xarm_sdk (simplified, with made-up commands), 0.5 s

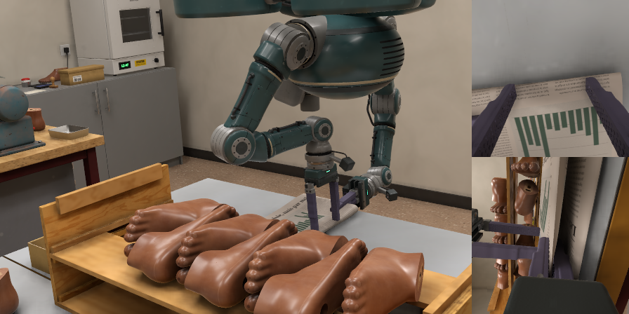R 16 21 17, 0 99 -13, 0 -13 -99, 3. L -20 119 29, -7 1 -100, 0 100 1, 80. Camera -797 1253 585, 66 -70 -27, -74 -67 -7
right.set_servo_cartesian([15.8, 20.7, 16.8, -97.3, 0.1, 0.0])
right.set_gripper_position(31)
left.set_servo_cartesian([-19.7, 118.7, 29.4, 179.7, -4.2, 180.0])
left.set_gripper_position(850)

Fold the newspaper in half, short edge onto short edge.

right.set_servo_cartesian([16.7, 19.3, 13.9, -98.0, -0.1, -0.1])
right.set_gripper_position(1)
left.set_servo_cartesian([-19.2, 119.1, 14.8, 179.8, -4.2, 180.0])
